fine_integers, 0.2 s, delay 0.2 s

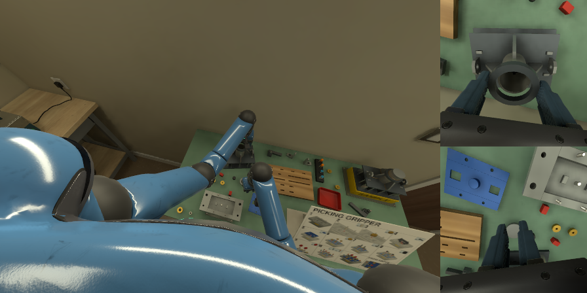R 350 -59 162, 3 1 -100, -43 90 0, 18. L 584 29 159, 1 0 -100, -12 99 0, 71. Base. Camera 98 18 902, 51 14 -85, 27 -96 0
35022,-5939,16202,-6923,30283,105,1818,58352,2875,15928,-1907,31287,17,7112,0,0,0

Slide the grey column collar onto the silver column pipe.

34981,-5951,16207,-6923,30280,105,1818,58124,2841,15504,-1837,29975,40,6100,13,-16,-2
